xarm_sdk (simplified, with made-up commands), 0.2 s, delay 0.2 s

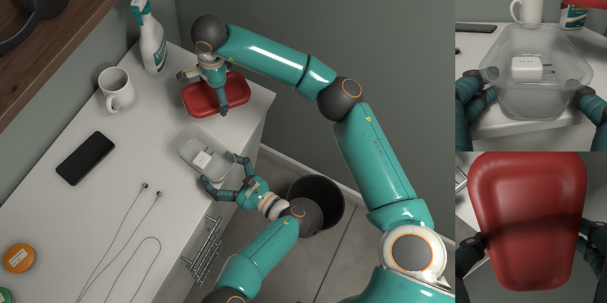R 593 -426 102, -3 -4 -100, 79 -61 0, 91, tips 0 -55 146, 12 54 147, -12 54 147. L 501 -278 24, 96 -18 -22, -19 -98 0, 71, tips 0 47 146, 12 -42 147, -12 -40 147. Camera 319 23 962, 18 -35 -92, -87 -49 2
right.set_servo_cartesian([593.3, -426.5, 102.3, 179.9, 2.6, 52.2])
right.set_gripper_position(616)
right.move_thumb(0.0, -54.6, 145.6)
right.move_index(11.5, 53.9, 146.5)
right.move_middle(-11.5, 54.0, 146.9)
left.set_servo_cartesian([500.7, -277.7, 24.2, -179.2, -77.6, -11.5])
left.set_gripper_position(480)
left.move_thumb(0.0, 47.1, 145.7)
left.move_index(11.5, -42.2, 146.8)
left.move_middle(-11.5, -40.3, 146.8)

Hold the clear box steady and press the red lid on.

right.set_servo_cartesian([583.1, -389.2, 113.7, 179.9, 3.5, 35.5])
right.set_gripper_position(515)
right.move_thumb(0.0, -26.9, 143.6)
right.move_index(11.5, 32.8, 146.5)
right.move_middle(-11.5, 32.5, 146.8)
left.set_servo_cartesian([500.8, -277.6, 24.4, -179.2, -77.6, -11.5])
left.set_gripper_position(379)
left.move_thumb(0.0, 34.6, 144.9)
left.move_index(11.5, -30.9, 145.9)
left.move_middle(-11.5, -29.5, 145.8)
